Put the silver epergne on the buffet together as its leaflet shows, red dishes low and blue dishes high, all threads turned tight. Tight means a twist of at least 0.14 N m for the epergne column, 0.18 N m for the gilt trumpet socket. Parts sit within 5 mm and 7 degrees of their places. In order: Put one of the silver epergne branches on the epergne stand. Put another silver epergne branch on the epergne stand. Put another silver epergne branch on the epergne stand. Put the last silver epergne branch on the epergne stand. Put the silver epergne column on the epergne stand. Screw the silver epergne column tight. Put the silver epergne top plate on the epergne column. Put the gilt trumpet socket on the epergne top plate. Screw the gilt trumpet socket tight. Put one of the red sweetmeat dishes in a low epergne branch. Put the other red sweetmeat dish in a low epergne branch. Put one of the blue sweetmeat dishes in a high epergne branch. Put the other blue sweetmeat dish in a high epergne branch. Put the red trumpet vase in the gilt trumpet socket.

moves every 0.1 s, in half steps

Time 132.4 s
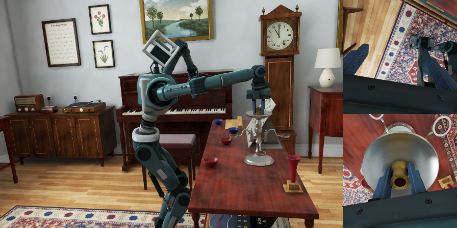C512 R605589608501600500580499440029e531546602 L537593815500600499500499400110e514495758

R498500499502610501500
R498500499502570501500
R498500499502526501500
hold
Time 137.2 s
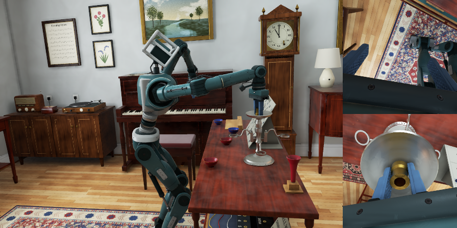C512 R605589608500600500483500599029e531548602 L537593815500600500500500400110e514495758

R500500500500616500500e497492500
R500500500502614501500
R500500500500616500500
R500500500500616500500
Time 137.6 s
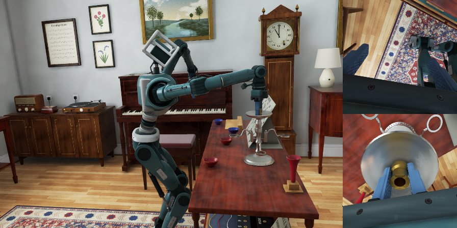C512 R605589608500600500555500584029e531547602 L537593815500600499500499400110e514495758

R500500500500616500500
R500500500500614500500
R498500499500614500500
R498500499500614500500
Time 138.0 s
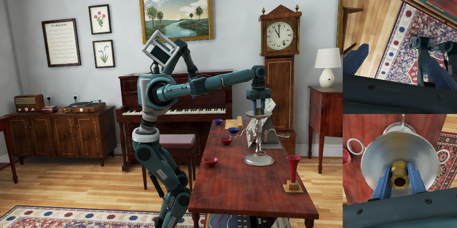C512 R605589608500600500599500514029e531547602 L537593815500600500500500400110e514495758

R500500500500608500500e497492500
R500500500500600500500
R500500500500596500500
R498500499500590500500
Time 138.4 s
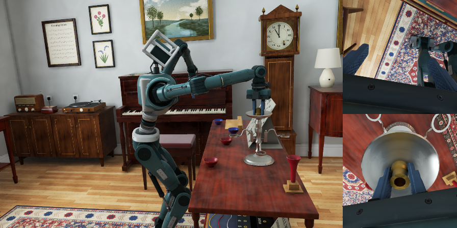C512 R605589608500600500582500442029e531546602 L537593815500600500500500400110e514495758

R498500499500560500500
hold
R500500500
hold
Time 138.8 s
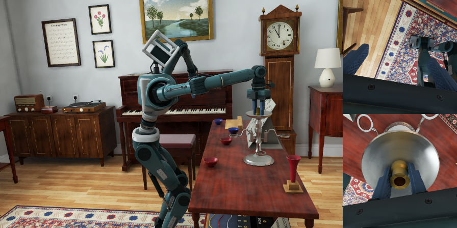C512 R605589608500600500559500419029e531546602 L537593815500600500500500400110e514495758

R500500500500506500515
hold
hold
hold
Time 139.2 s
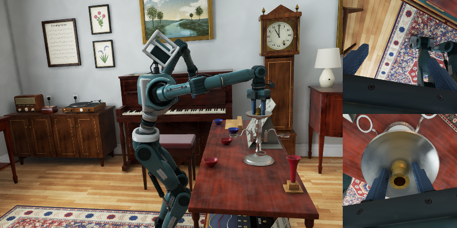C512 R605589608500600500557500418044e531546602 L537593815500600500500500400110e514495758

R500496500
R500476500
R502454501500500500540
R504444505500496500540
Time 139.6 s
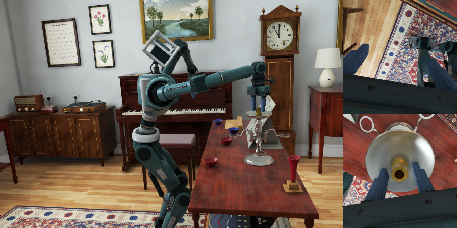C512 R605582608500600500557500418050e532544603 L537593815500600500500500400110e514495758

R507450513500490500540
R521466532501476498540
R534486554501458498540
R537510577501442498532
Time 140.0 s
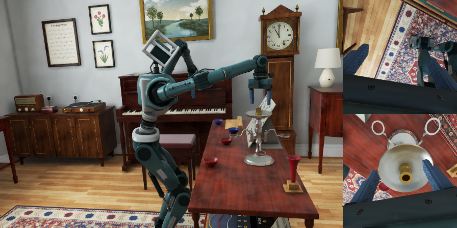C512 R610577617501600501574500433086e536541609 L537593815500600500500500400110e514495758

R530526592504430498500
R509546599505422496500
R489562598505418496500
R476570596506420499500
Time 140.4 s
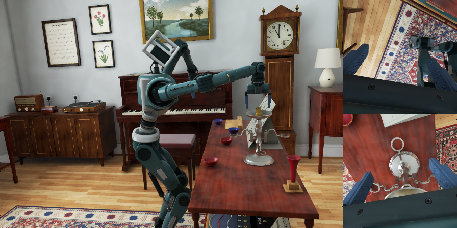C512 R611587637501600504599499485104e541545613 L537593815500600500500500400110e514495758

R470574593506422499500e502522497
R467578594504422501500e508526503
R467576591506422502500e516532512
R467574591506422502500e520530520
